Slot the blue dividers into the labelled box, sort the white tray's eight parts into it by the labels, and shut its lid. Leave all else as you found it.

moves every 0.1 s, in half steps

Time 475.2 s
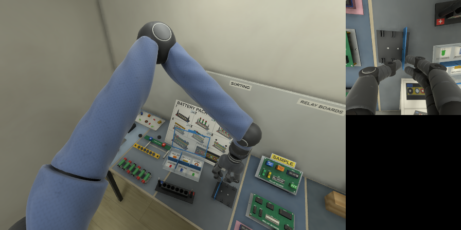C541 R566687352496600502414495551007t500485676i515514678m485514678e487534376

hold
hold
R500514500
R499532501
R497538503
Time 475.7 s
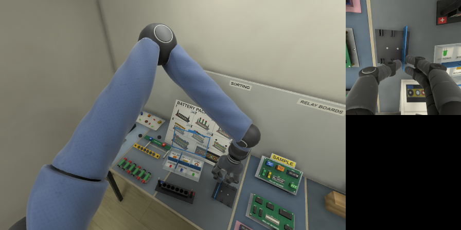C541 R566691352496600502414495551007t500485676i515514678m485514678e488535377

R499534501
R497528500
R499522499
R500510497
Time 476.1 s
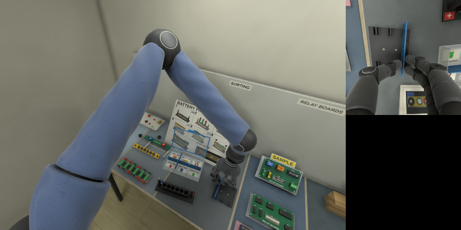C541 R566698353496600502414495551007t500485676i515514678m485514678e491539377

hold
hold
Rt500503500i500497500m500496500
Rt500504500i500496500
Rm500496500
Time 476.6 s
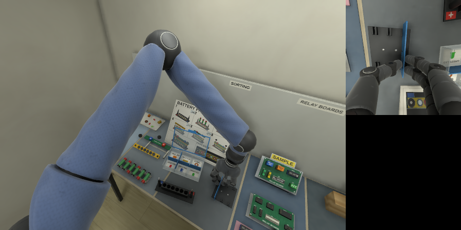C541 R566698353496600502414496551002t500487676i515512678m485512678e491539378

Rt500504500i500496500m500495500
Rt500499500i500499500m500499500
Rt500506497i500496498m500496498
Rt500513494i500491496m500491496
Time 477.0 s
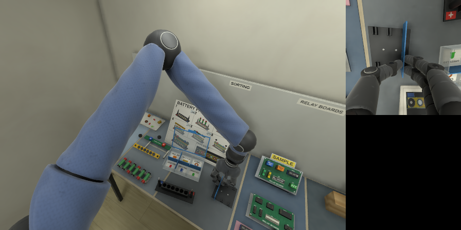C541 R566698353496600502414496551000t500487677i515510678m485510678e491539378

Rt500519491i500487494m500487494
Rm500487494
Rm500486494
R500496497
R500486497
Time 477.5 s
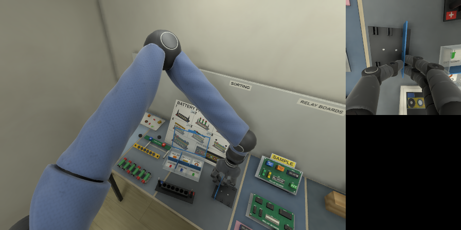C541 R566698353496600502414496551000t500490676i515509677m485509678e491539378

R500474497
R500460497
R500452497
R500452497
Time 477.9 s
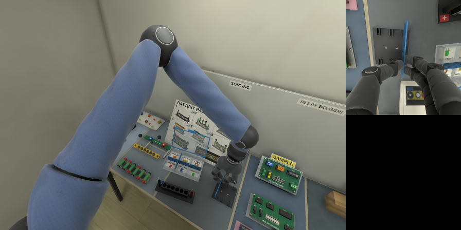C541 R566691353496600502414496551000t500490676i515509677m485509677e487535377

R500460497
R500476497
hold
hold
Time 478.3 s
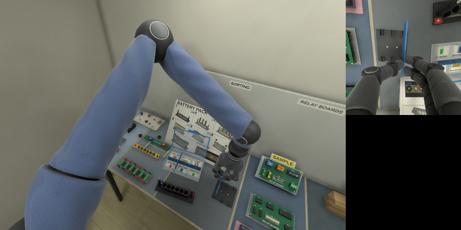C541 R566686353496600502414496552000t500490676i515509677m485509677e485533377

hold
R487482507504498499500
R471468522507496496500e469472498
R448472542513494487500e439464502
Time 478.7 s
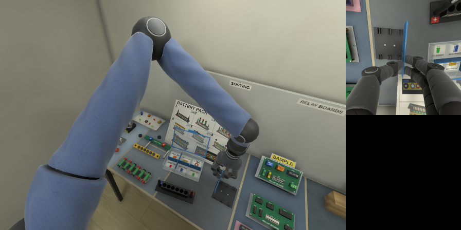C541 R563683356497600504414495550000t500490676i515509677m485509677e481529376

R430486557515492481500e422468508
R420494567514488486500
R420496570511486497500
R426498570506486511500
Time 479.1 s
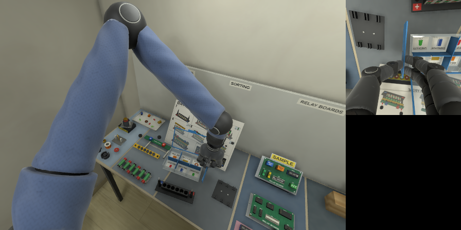C541 R547681370505599515410499543000t500490676i515509677m485509677e464522377

R433498566502488521500
R441498557502490521500
R450500546502492516500
R464506532
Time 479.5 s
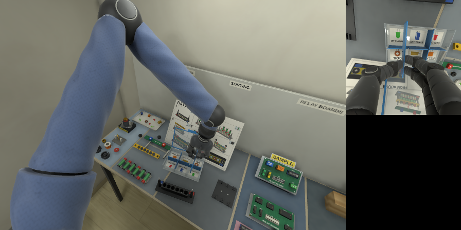C541 R533682383492598515407487535000t500490676i515509677m485509677e462519376

R475512517501498504500
R487510507
hold
hold
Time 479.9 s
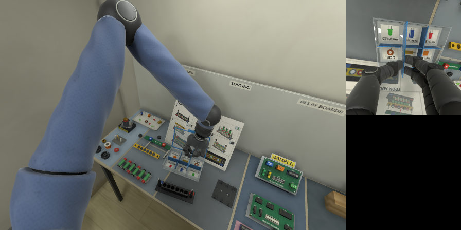C541 R530684386490598515407485535000t500490676i515509677m485509677e462520376

hold
hold
hold
R499502496499500499500
R500508494499500496500
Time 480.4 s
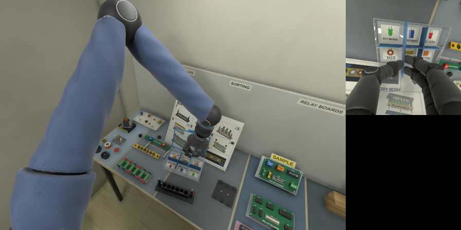C541 R530684386490598515407485535000t500490676i515509677m485509677e462520377

R500512494
R500512497
R500512497
R501510496499500501500
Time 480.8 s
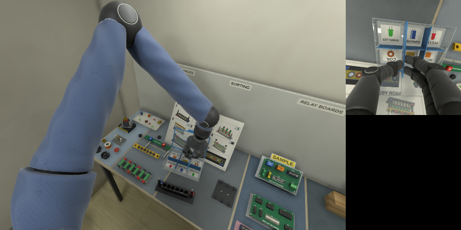C541 R530687386491599515407487535000t500490676i515509677m485509677e462522378

R500512494496500501500
R500514497492500503500
R501518501489500506500
R501522501487500504500
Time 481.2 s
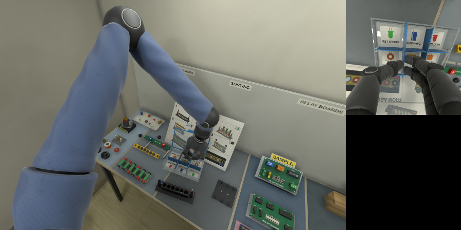C541 R530691385489599509408486536000t500490676i515509677m485509677e464526380

R501524501492500503500
R501524499496500501500
R500522497
R500518497
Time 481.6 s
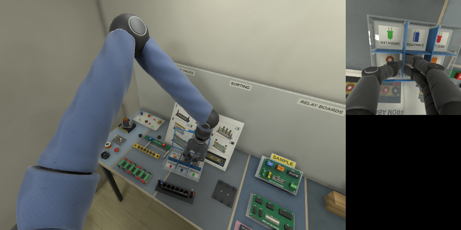C541 R530697386487599504408487536000t500490676i515509677m485509677e466530382

hold
R500500497
hold
hold
